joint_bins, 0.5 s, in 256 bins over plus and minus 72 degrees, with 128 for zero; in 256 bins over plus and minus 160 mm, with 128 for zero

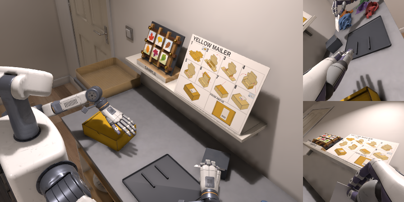R joints 19 57 -30 92 -8 32 69, 601 -258 1001, 59 64 -49, 35 34 87, 0, tips 15 40 123, 20 51 125, 4 51 125, -12 51 121, -28 49 110. L joints 22 50 -19 116 81 -75 -32, 463 208 941, 4 -8 -100, -39 92 -9, 30, tips 55 -104 75, 27 -144 97, 4 -153 102, -18 -145 97, -40 -123 85. Torso joints 720. Base. Camera -44 -760 1899, 49 65 -58, 79 -61 -1

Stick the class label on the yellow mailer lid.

95 106 145 165 130 99 102 1 128 128 128 128 128 128 128 128 128 128 128 128 128 128 128 128 128 128 128 128 128 128 78 128 128 128 128 128 128 128 128 128 128 128 128 128 128 128 128 128 128 128
